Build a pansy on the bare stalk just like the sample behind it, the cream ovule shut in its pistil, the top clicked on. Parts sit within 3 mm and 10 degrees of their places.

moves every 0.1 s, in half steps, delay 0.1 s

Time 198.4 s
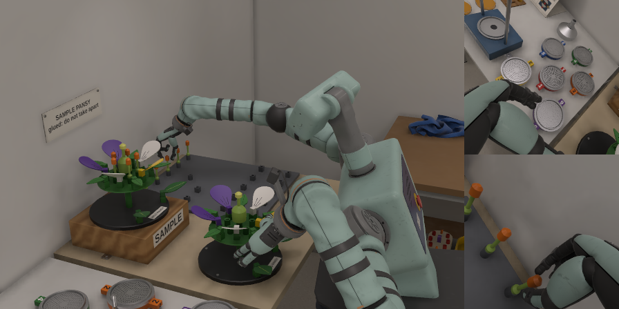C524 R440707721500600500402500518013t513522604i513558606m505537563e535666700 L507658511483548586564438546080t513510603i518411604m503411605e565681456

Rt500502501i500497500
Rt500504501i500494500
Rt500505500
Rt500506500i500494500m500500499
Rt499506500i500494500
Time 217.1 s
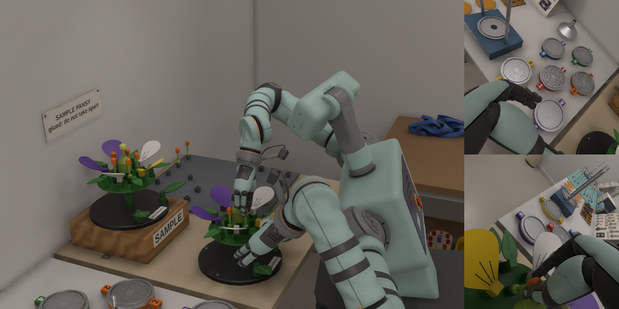C524 R503685587500600507458506410005t513526605i513550606m506537557e524642678 L507658511483548586564438546080t513510603i518411604m503411605e565681456

Rt500497500i500502500
Rt500495500i499507500m500500501
Ri499508499m500500502
Rt500498499i500506499
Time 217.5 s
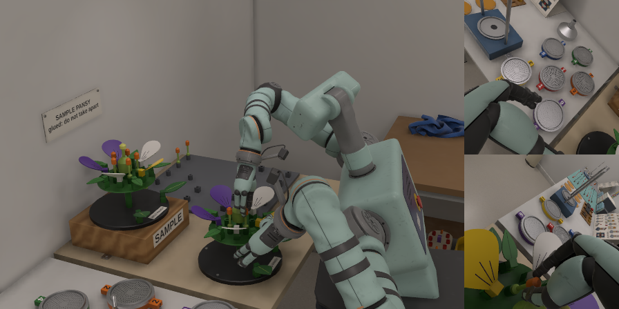C524 R503685587500600507458506410012t513522605i513554606m506537558e524642678 L507658511483548586564438546080t513510603i518411604m503411605e565681456

Rm500500502
hold
Rm500500502
Rm500499503
Ri500499500
R501494503
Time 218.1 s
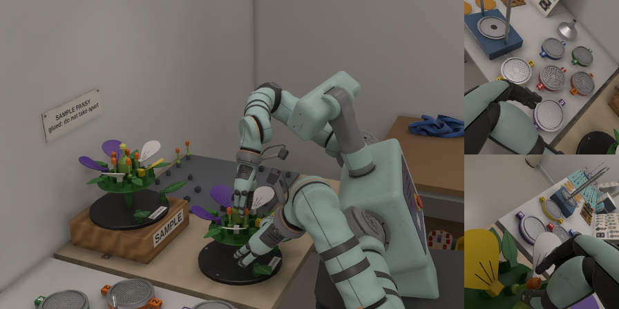C524 R503685587500600507458506410014t513521604i513559605m506537562e524642678 L507658511483548586564438546080t513510603i518411604m503411605e565681456

R503476503
R502456505
R492438529500510500500
R481430557500520500500
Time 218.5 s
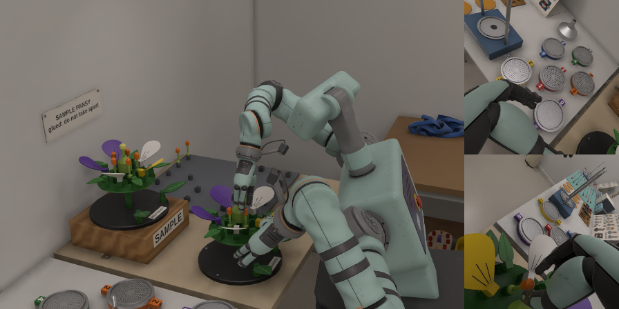C524 R503678588500600507457506410014t513521604i513558605m506536562e527638679 L507658511483548586564438546080t513510603i518411604m503411605e565681456

R471442585498528499500
R464460604498536499500
R461474609500538500500
R460480611499538502500e554500549
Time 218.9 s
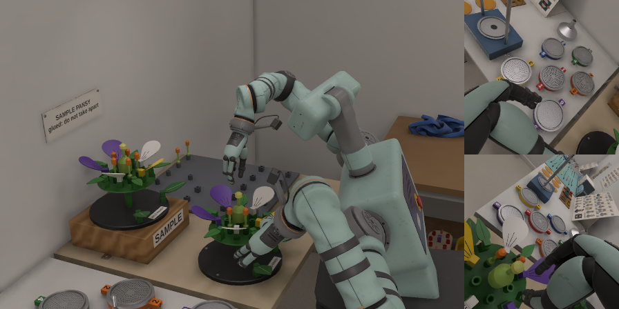C524 R496667608502600505437505423014t513521604i513558605m506536562e539636692 L507658511483548586564438546080t513510603i518411604m503411605e565681456

R460486611499540502500
R461488614502540501500
R460492615502540501500
R459496615499540502500
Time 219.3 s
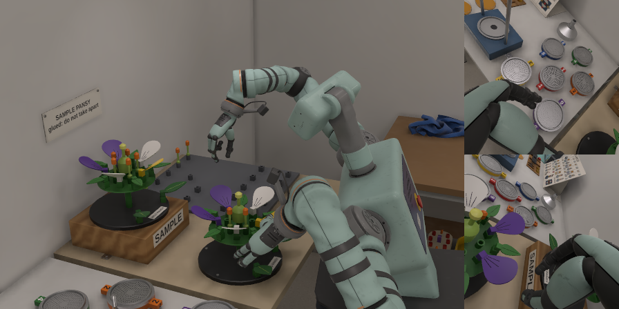C524 R487665632503600503417505445014t513521604i513558605m506536562e550638701 L507658511483548586564438546080t513510603i518411604m503411605e565681456

R459500613499540502500
R459502613502540501500
R459504613502540501500
R459506613501540503500
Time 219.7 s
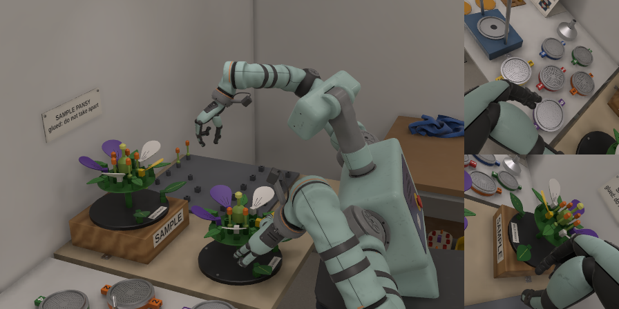C524 R477665658504600501404504473014t513521604i513558605m506536562e556641706 L507658511483548586564438546080t513510603i518411604m503411605e565681456

R460508611501540503500
R461512614501540503500
R460516611501540503500
R460518611501540503500e486508497
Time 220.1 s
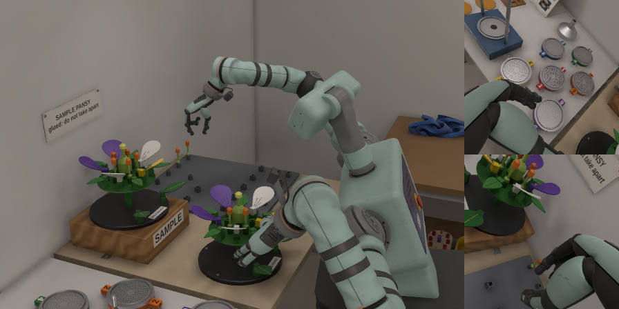C524 R467668686503600499400503506014t513521604i513558605m506536562e557644707 L507658511483548586564438546080t513510603i518411604m503411605e565681456

R460522611501538503500e481504493
R461524609503538503500e471512492
R459530607503540503500e464518489
R460538605504538501500
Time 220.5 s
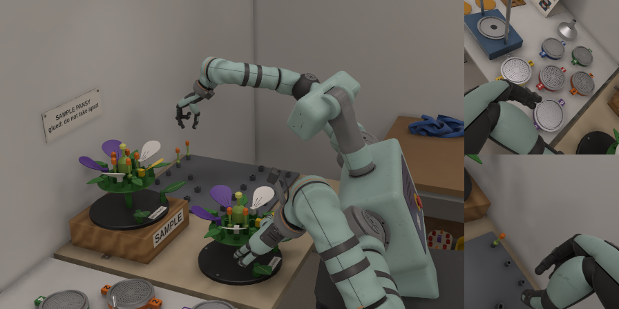C524 R459673707502600499405502532014t513521604i513558605m506536562e552646706 L507658511483548586564438546080t513510603i518411604m503411605e565681456

R463546602504536501500
R465556596503534503500
R468568584503530503500
R476578568503524503500
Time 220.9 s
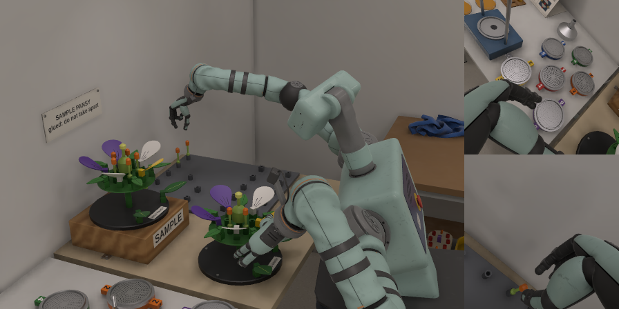C524 R451684729501600499417502556014t513521604i513558605m506536562e541653701 L507658511483548586564438546080t513510603i518411604m503411605e565681456

R485570541503516503500
R493554519502508501500
R499528504
R503508499
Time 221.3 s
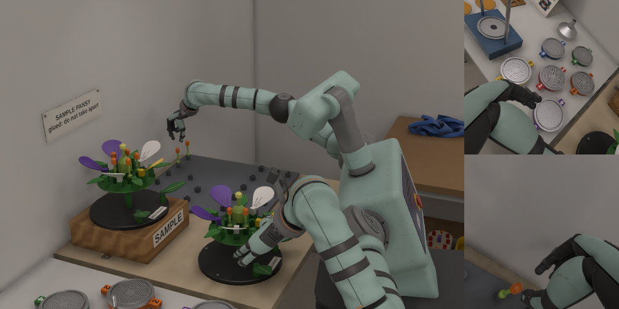C524 R448698738500600499423501564014t513521604i513558605m506536562e536659700 L507658511483548586564438546080t513510603i518411604m503411605e565681456

hold
hold
hold
hold
R503496497
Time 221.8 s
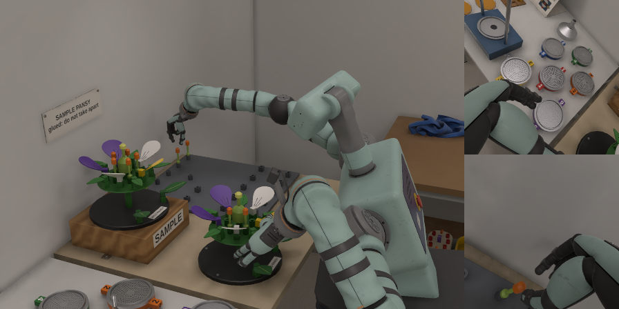C524 R448699737500600499423500564014t513521604i513558605m506536562e537660700 L507658511483548586564438546080t513510603i518411604m503411605e565681456

R504496495
R503496497
hold
hold
R503514499
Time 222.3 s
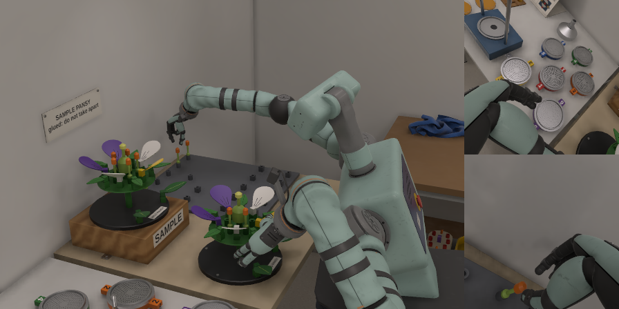C524 R448699737500600499423500564014t513521604i513558605m506536562e537659700 L507658511483548586564438546080t513510603i518411604m503411605e565681456

R503532499502502501500
R504534499
R504526499
R503512497
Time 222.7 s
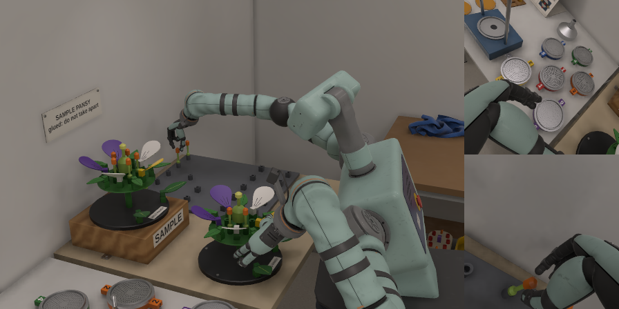C524 R448706737500600500424500565014t513521604i513558605m506536562e538662701 L507658511483548586564438546080t513510603i518411604m503411605e565681456

R503502497
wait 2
Rt500502500i500498500
Rt500504500i500496500
hold
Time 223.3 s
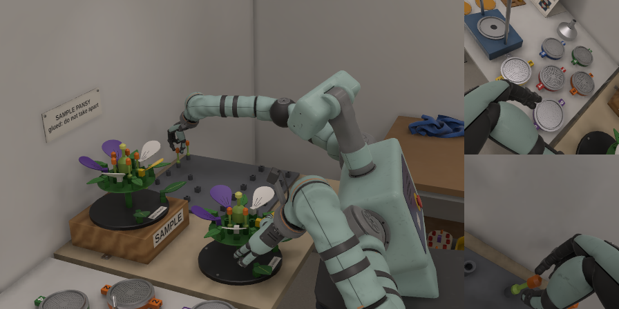C524 R448707737500600500424500565011t513522604i513556605m506536562e538662702 L507658511483548586564438546080t513510603i518411604m503411605e565681456

Rt500503500i500496500
Rt500503500i500496500
Rt500503500i500496500
Rt500503500i500495500
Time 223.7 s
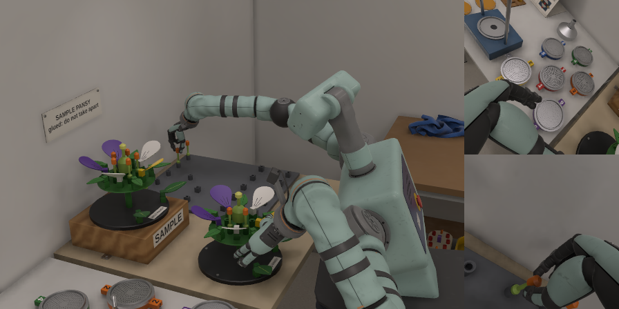C524 R448707737500600500424500565005t513526604i513551605m506536562e538662702 L507658511483548586564438546080t513510603i518411604m503411605e565681456

Rt499503500i500495500
Rt500501500i500498499
Rt500503499i500497498m500500498
R503496499m500500497
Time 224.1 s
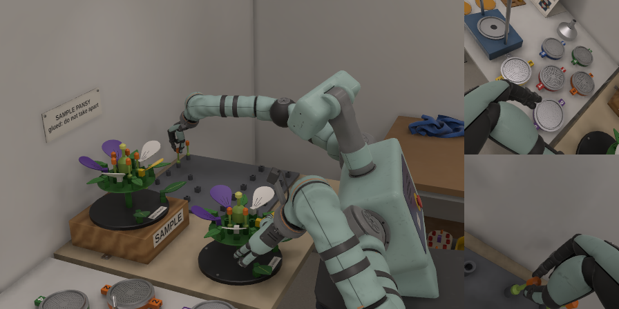C524 R448707737500600500424500565004t513526604i513549605m506536562e538662702 L507658511483548586564438546080t513510603i518411604m503411605e565681456

R503484499t501506499i501495499
R503466499m500500497
R504440495e494474487
R506418489500498500500
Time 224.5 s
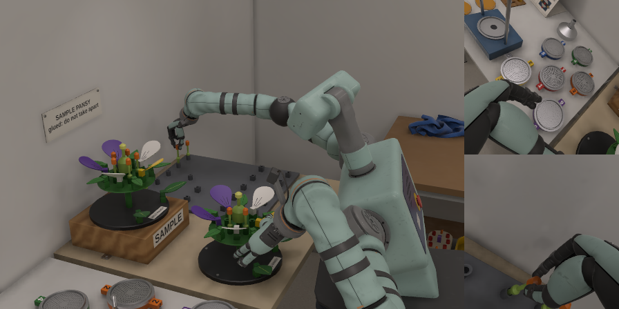C524 R448700737500600500424500564003t513527605i513549606m506536558e537659701 L507658511483548586564438546080t513510603i518411604m503411605e565681456

R513404471500492500500
R520402445500486500500
R527410427500480500500
R531422413500476500500
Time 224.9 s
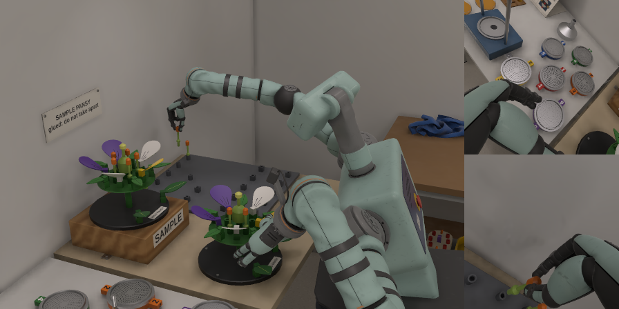C524 R451680726500600501417499556003t513527605i514549606m506536558e543650702 L507658511483548586564438546080t513510603i518411604m503411605e565681456

R535436402498474499500e539466510
R536446396498472499500
R537454392499470497500
R538462390499470497500
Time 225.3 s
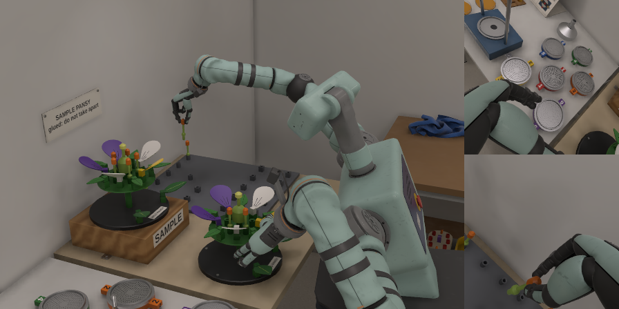C524 R458668703500600501407499538003t513527605i514549606m506536558e552643704 L507658511483548586564438546080t513510603i518411604m503411605e565681456

R538468388498468499500
R538472388498468499500
R537476386498468499500
R538482384496468499500
